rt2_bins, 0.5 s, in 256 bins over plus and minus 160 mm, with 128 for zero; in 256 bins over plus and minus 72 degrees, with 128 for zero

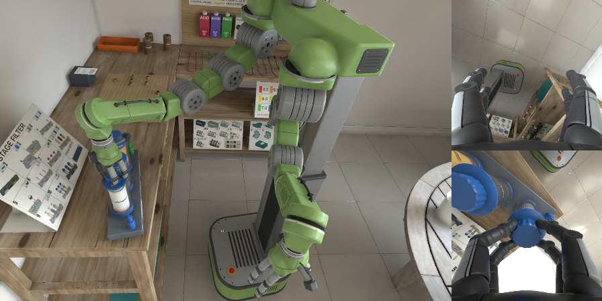R 620 95 223, -1 0 -100, -63 77 0, 27, tips 19 -22 145, 18 21 145, -18 21 146, -18 -22 146. L 181 511 221, 0 0 -100, 98 20 0, 126, tips 18 74 147, 18 -74 147, -18 -74 147, -18 74 147. Base. Camera 444 788 965, -21 -70 -68, -97 21 8

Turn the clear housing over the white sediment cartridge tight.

0 128 128 128 128 128 26 231 128 128 128 128 128 128 128 128 128 128 128 128 128 128 128 128 128 128 0 128 128 128 128 128 128 128 128 128 128 128 128 128 128 128
